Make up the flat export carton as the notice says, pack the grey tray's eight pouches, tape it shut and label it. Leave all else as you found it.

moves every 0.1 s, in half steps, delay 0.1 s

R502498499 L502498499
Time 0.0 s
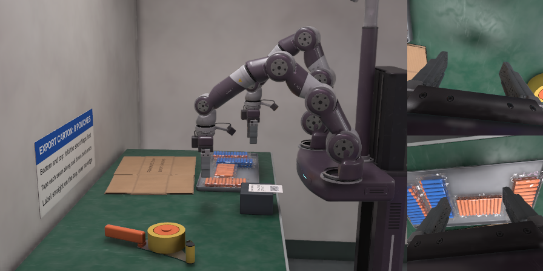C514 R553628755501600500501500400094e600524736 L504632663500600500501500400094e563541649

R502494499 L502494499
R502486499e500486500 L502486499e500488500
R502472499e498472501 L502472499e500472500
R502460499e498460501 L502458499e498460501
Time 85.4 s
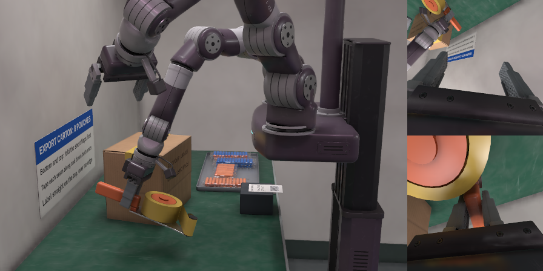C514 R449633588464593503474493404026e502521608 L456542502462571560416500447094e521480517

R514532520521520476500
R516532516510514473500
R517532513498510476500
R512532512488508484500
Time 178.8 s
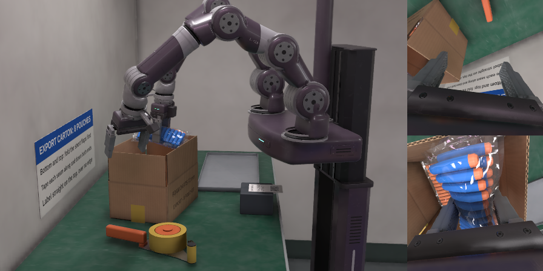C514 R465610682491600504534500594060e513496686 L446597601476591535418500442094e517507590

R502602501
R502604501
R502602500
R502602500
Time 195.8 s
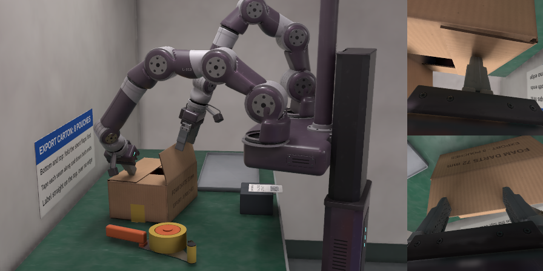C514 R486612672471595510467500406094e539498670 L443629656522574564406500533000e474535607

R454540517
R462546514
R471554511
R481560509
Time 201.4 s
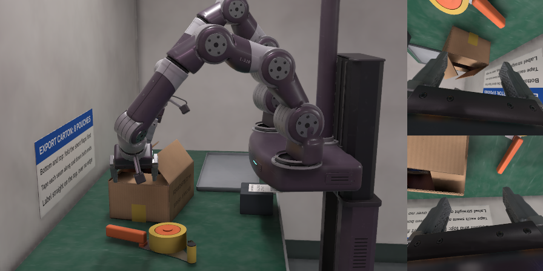C514 R457599632469595496511500401094e524498649 L455609582492574566401500489094e507518554

hold
R497504454496518491486 L503498469
R490512409493536481476 L504498438501500502500
R489536395493540481500 L505498421
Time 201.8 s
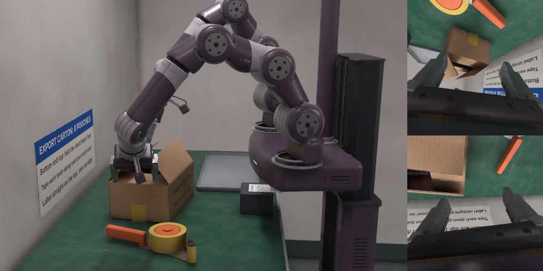C514 R457599629471596497506498400083e523498648 L455609580492574566401500489094e507518553

R491562407495536483495 L505500421503502501500
R495584427497530486500 L507500424
R494598440498526490500 L506498427
R494604446497524493500 L506498427497500499500
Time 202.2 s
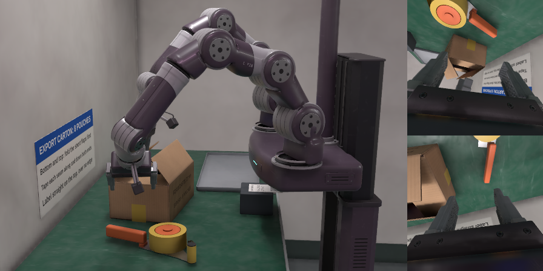C514 R454611609484599500480497402065e511510635 L456609564492573568401499490094e507520544

R497604448499522492500 L505498425
R497604448499522492500 L505498425
R495598450500522494500 L505498431499500498500
R498564468501514497500 L505498457
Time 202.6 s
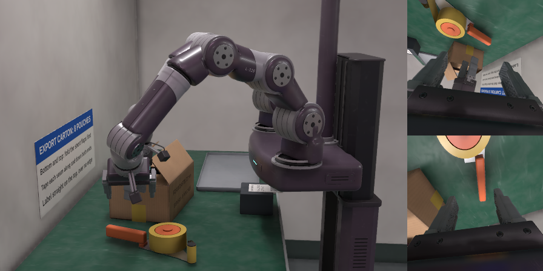C514 R453632598490599503463499407065e501528624 L456609548492574567401499490094e508524535

L503498486
hold
hold
R501500502
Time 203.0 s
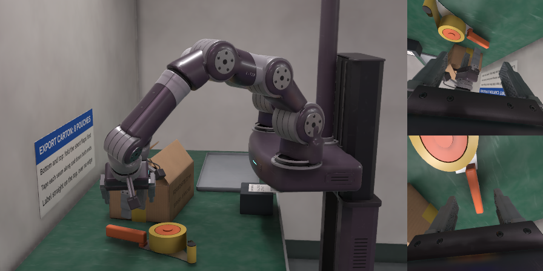C514 R452640594492600505458501409065e499536620 L457609542493574567401500490094e508525532

hold
L500500500
hold
hold
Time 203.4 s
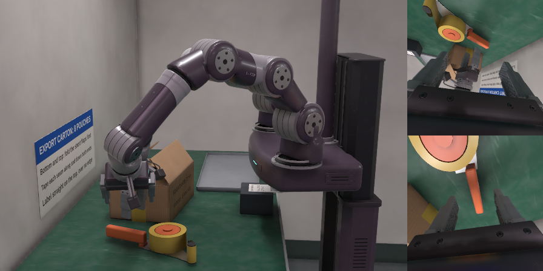C514 R452641594492600504458500409065e499536620 L457609542493574567401500490094e508525532

hold
R505520502
R507544502
R509556501497498499500
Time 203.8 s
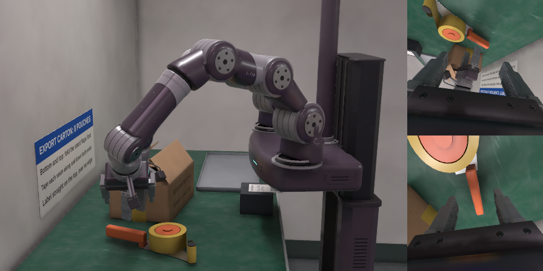C514 R453643594492600504458501409065e499537620 L457609542493574567401500490094e508525532

R507554502
R505548502
R505540502
R503534501
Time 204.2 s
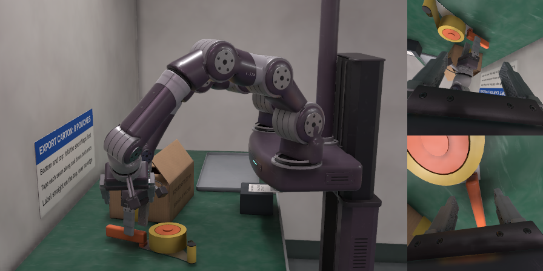C514 R454655594493600503458500409065e497545618 L456609542493574567401500490094e508525532

R501532502
R499530503
R499528503
R501518504
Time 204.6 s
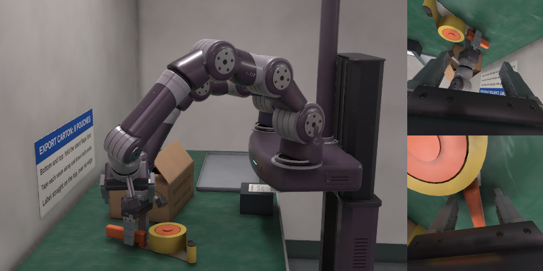C514 R453662594493600503458500409065e496551617 L457609542493574567401500490094e508525532

hold
hold
R503498501500500500460
R503498501500500500460
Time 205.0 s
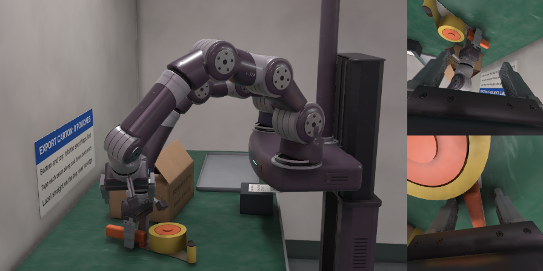C514 R453663594492600503458500409064e495553617 L457609542493574567401500490094e508525532

R503498501500500500460
R501498502500500500474
hold
hold
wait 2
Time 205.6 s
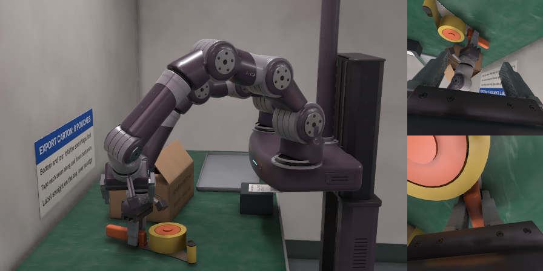C514 R453663594492600503458500409026e495553617 L457609542493574567401500490094e508525532

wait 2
R503476501 L498496518498500501500
R503452501 L493494533
R503428501 L492490540
R502414506500500500500 L494490539
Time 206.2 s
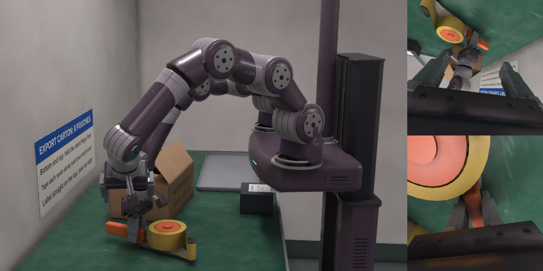C514 R453659594492600503459499409026e496549617 L456609545493574566401500490094e507524534

R498404512497498503500 L494492539
R495398521493496509500 L493492537498500501500
R489394532489494515500 L494492539
R486390540487494520500 L492492540
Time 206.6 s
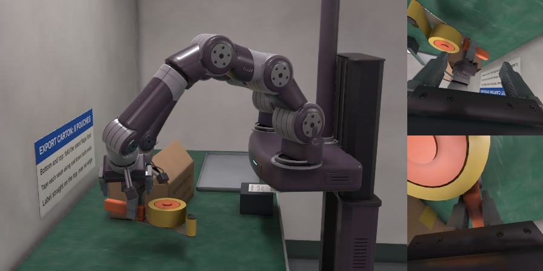C514 R453641596487599501460496408026e500533622 L454608552493575566401500490094e507522538

R484388547487492527500 L492492540
R480388549486492531500 L493492537
R481388550485490534500 L493492537
R479388551486490536500 L491492538
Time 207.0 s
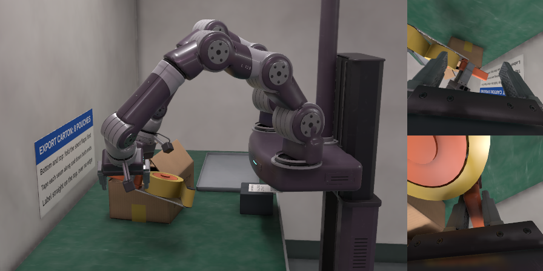C514 R449619604468594490468479407026e509514633 L452607560493575566401500490094e506521543

R480388553489492537500 L492492540
R480388553489492539500 L493492537
R483390554490492540500 L493492537
R482394559491492542500 L493490537
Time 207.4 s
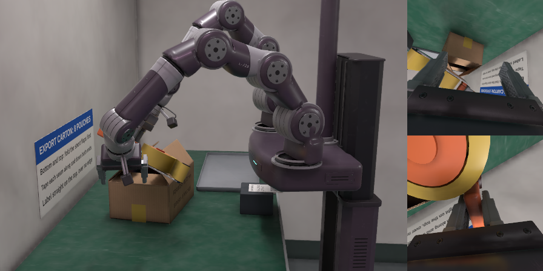C514 R444597615445581478483464408026e522501646 L450606568493575566401500490094e505520547

R479398566493494548500 L491492538
R475404574496494551500 L491492538
R476408580500498554500 L493492537
R478408580502500553500 L493492537
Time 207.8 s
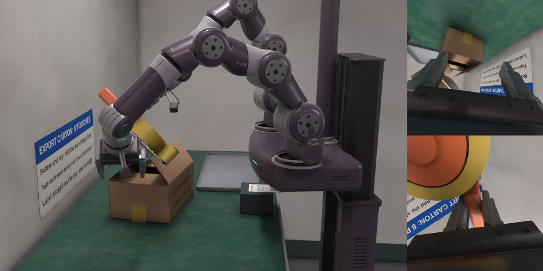C514 R439576628422556471503457410026e532494655 L447604575493575566401500490094e505519551

R479412579506502549500 L493492537
R479418579510504548500e502498521 L493492537
R479438579514508546500e484504519 L493492537
R482460580517510543500e469514519 L493494537
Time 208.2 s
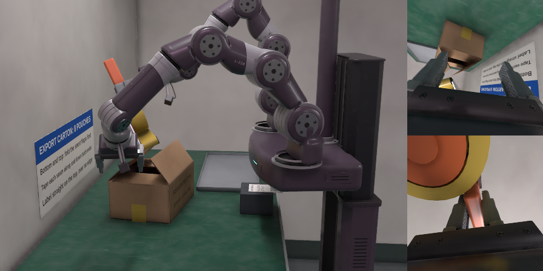C514 R435560643408529472516463408026e536493661 L446603582493575566401500490094e504518555

R483478578521514537500e461520520 L493494537
R484482575524516534500 L492492535
R486482574528516532500 L492490535502498499500
R490486566528514528500 L493492533
